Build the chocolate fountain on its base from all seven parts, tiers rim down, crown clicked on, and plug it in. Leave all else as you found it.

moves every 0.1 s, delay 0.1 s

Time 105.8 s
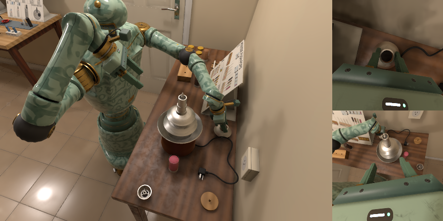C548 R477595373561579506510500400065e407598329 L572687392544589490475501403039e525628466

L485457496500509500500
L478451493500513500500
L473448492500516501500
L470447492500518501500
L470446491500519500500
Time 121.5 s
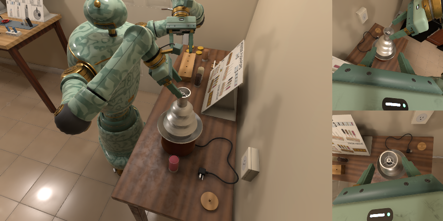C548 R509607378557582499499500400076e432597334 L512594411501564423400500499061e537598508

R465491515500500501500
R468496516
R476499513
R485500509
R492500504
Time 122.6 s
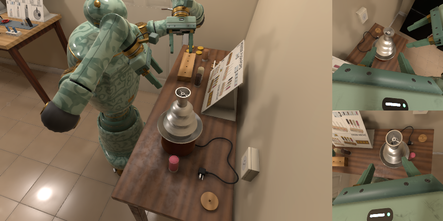C548 R492604385556583499499500400076e425593333 L512594411501564423400500499061e537598508

B499486507
B499481510
B499476513
B499471515
B498466517
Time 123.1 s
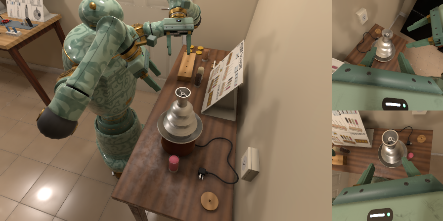C548 R491604381556583501502500400076e425593327 L509594407503564423400500496061e531598505

B498462519
B499458522
B499454524
B498450526
B498447527
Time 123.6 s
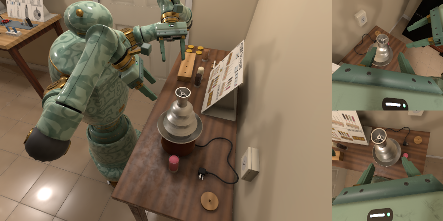C548 R487604369556583505510500400076e426593310 L504594397509564424401500489061e518598495

B498444528
B498442529
B498440531
B499439532
B499437532
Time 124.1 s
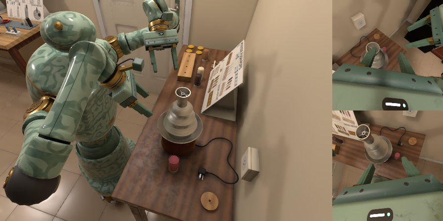C548 R483604351555583511520500402076e429593286 L496594381517564425402500478061e501598480

B498436533
B498436533
B498436533
B498436533
B499437532
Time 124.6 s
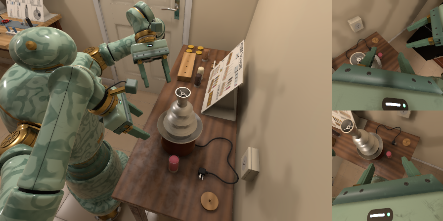C548 R481604331554583518532500405076e435593260 L491593362526564428406500466061e483598461

B499439531
B498441530
B498443530
B498445528
B498448526
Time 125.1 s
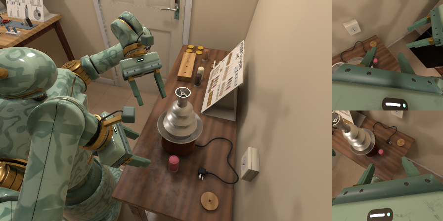C548 R482604312551583524543500410076e444593236 L488594343534564431410500456061e468598441

B499451525
B499454524
B498459522
B498463519
B499467516
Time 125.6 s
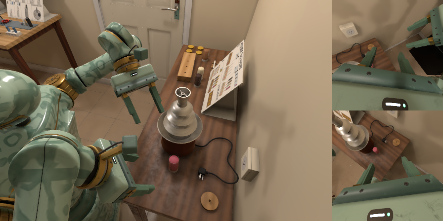C548 R484604296549583529551500414076e453593218 L487594329540564435415500448061e458598425

B499472514
B499477512
B499481510
B499487507
B500492504
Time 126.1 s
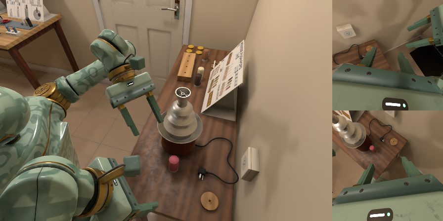C548 R485604288547583531555500417076e459593208 L487594320543564437418500443061e454598415

hold
hold
hold
R499499500
hold
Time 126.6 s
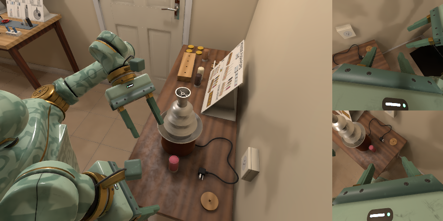C548 R486604287547583531556500417076e460593206 L487594319544564437418500443061e453598413

hold
hold
R503505503500499500474 L500503502502502498489
R507513507500497500500 L500508505504505495500
R514523513500494500500 L502515509506509491500
R519531518500492500500 L503520512508512488500
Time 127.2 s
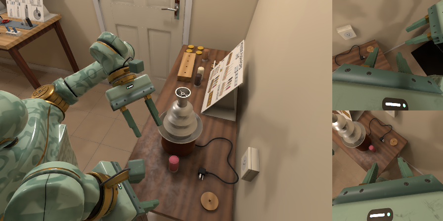C548 R487606288546583532557500418050e461595207 L487595320544565438416504446050e453599414

R524538522500490500500 L504525514510515486500
R526542524500489500500 L504528515511516484500
R527545525501489500500 L504529516512517483500
R527545525501489499500 L504529517512517483500
R527545524501489499500 L504529516512517484500
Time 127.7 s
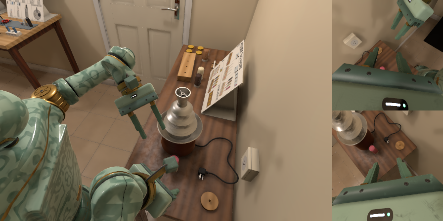C548 R500627300539583540571500430050e468609212 L489609328544564437410536474050e448608423

R527544524500489499500 L504529516512516484500
R528544524500489499500 L504526515511515485500
R528544525501489499500 L503523513510514486500
R527545524501489500500 L502517509508510490500
R527545524501489500500 L501511506505506494500
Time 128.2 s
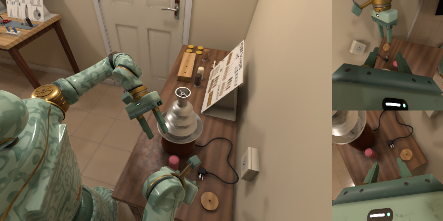C548 R515651313530583548584500446050e474624221 L491623336544564437422562509050e441616432

R528545524501489499500 L500505503502503497500
R528544524500490499500
R525540522500490499500
R521535519501491499500 L499499500
R516526513501494499500
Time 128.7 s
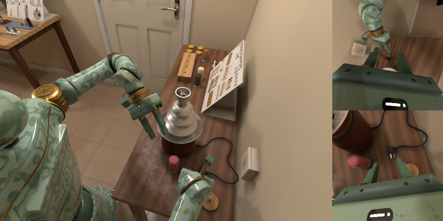C548 R529675326520582553593501464050e477636237 L492627337544564437427566516050e440618433

R511517509500496499500
R506507504
R502502501
hold
hold
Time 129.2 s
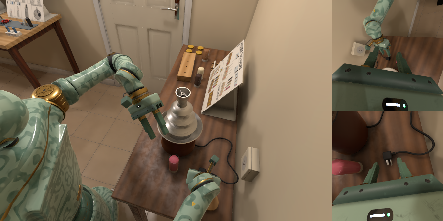C548 R534683330517582555595501470050e478639244 L492626337544564437427566516050e440618433

R500503502
R501507505
R502511508501501500500
R503513509
R502513509
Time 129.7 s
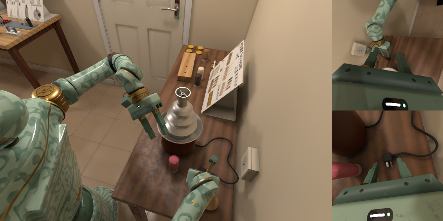C548 R535687333517582555595501469050e478641247 L492627337544564437427566516050e440618433

R502512508
R502510507500500500500
R501506504
R500503502
hold
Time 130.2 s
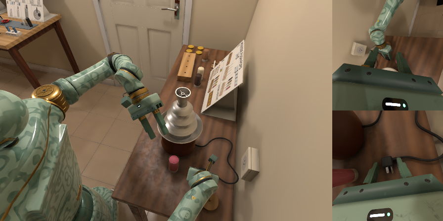C548 R536692336517582555595501470050e477643252 L492627337544564437427566516050e440618433

hold
hold
R499499500500500500473
hold
hold
hold
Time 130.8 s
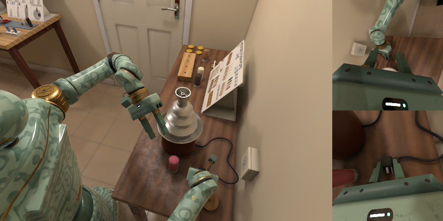C548 R536693336517582555595501469028e477643252 L492626337544564437427566516050e440618433

R500497500
R500493500
R499485499
R497478498501499501500
R492472496502497505500
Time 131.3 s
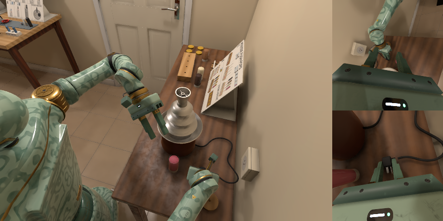C548 R536690336517582555595501469025e478642252 L492627337544564437427566516050e440618433

R486468493504495510500
R480464489506493514500 L500501499
R474463486508490518500 L502503496
R471462484510489520500 L504506493
R469462483510488522500 L507510490
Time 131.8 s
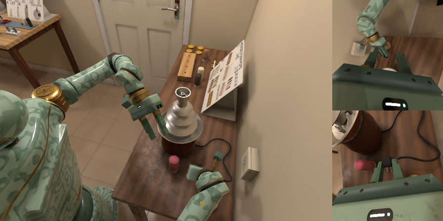C548 R528673332495578563595522480025e479635246 L492627337544564437427566516050e440618433

R469461482510488522500 L509512487
R469460482510488522500 L509513486
R471461482510489521500 L509514486
R473464484509490520500 L509514486501500500500
R478472486507491516500 L508511488
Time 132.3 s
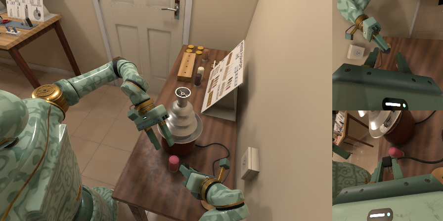C548 R512653322455556570581558505025e479631241 L497634330544564437427566516050e445621428

R484480490505493511500 L505507492
R490487494503496507500 L502504496
hold
hold
hold
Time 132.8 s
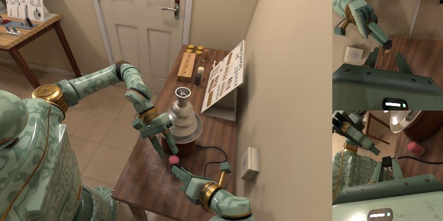C548 R505643318440541569569571518025e479630239 L499638326544565438427566517050e448623425

hold
L502502496499500499500
L505505492
L507508489499500499500
L508509488
L508510488
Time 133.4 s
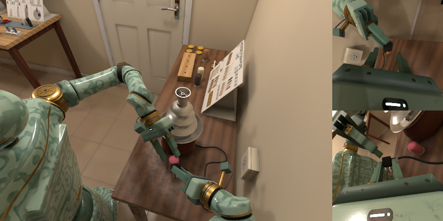C548 R505643318440541569568571518025e479630239 L501640323544563437427567516050e450624423

L507510489
L506508491
L503505494
L501502497
hold
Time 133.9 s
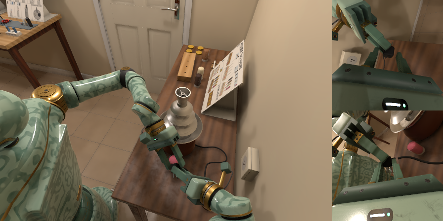C548 R505643318440541569568571518025e479630239 L505645318545563437427567516050e453627418

hold
L499500500500500500460
L499500500500500500460
L499499500500500500468
hold
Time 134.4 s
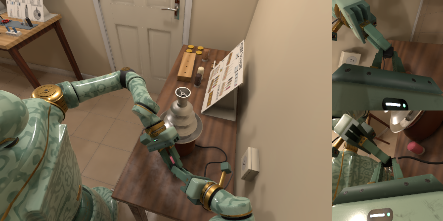C548 R505643318440541569568571518026e479630239 L505645318545563437428567516023e453627418

L499500500
R500499500500500500496
hold
hold
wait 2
R500499500500500500523
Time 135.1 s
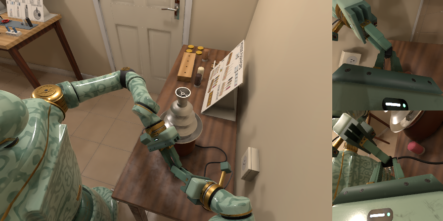C548 R505644318440541568568571518029e479630240 L505645318545563437427567516018e453627418

hold
hold
hold
R500498498
R503496494
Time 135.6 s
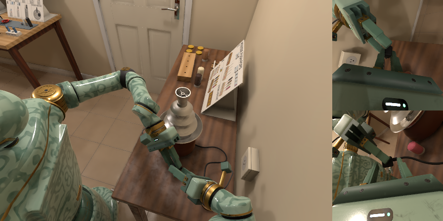C548 R506643318439541568568571518052e479630240 L505645318544563437427567516018e453627418

R507493489 L499498501
R511490483 L497496503
R507488477 L498494505499499500500
R498487472 L501492507497496501500
R483489467 L507490507495491504500
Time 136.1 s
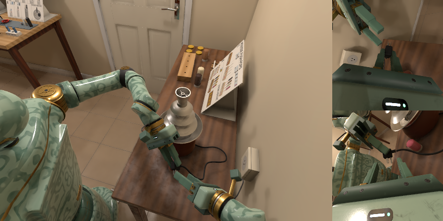C548 R509639309440541569568571518052e479626238 L505644320545563437427567514018e453627419

R469490464 L514490507493486506500
R461492465 L521491505490481507500
R460493467e475514454 L527492505488478508500
R465494473 L530494505487477509500
R475496481 L530495505487476509500
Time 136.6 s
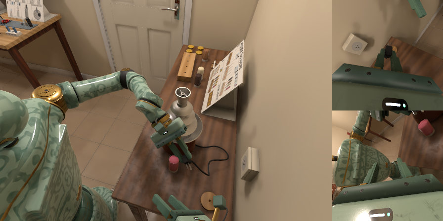C548 R493635291440541569569571517052e470630215 L516639323556559443420556479018e454628417

R485497490 L529497505488476509500
R493499496 L529501506488476509500
L529506506487476509500
L528510506487475509500
L527512505487475509500
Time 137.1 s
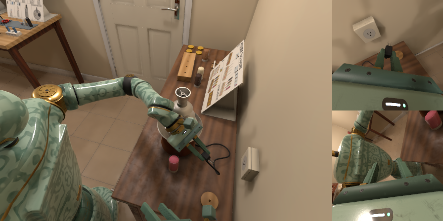C548 R488634287440541569568571518052e465632208 L531641326568559457431532435018e458630409

L526512505488476509500e508497483
L525513505488477509500e508487485
L525511504489479508500e508484484
L524509502491483506500e508485483
L522506500494488505500e507487483
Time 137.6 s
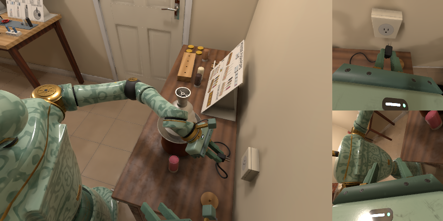C548 R487634288440541568568571518052e465631208 L546648328573563473461506408017e462628400

L518503498496493503500e506491485
L512500498
L506499498
L502498499
hold
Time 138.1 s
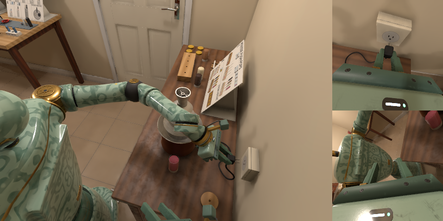C548 R488634288439541568568571518052e465632208 L553649327572565477469500405021e465624393

hold
hold
L501500499500499499500
L503500498
L504500497
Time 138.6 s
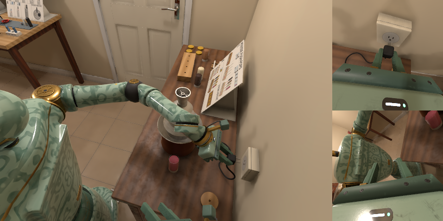C548 R488634288440541568568571518052e465632208 L553649327573564477470500405026e465624393

L505499498
L506499498
L506499498
L504499498
R500499500 L505499499500499499500
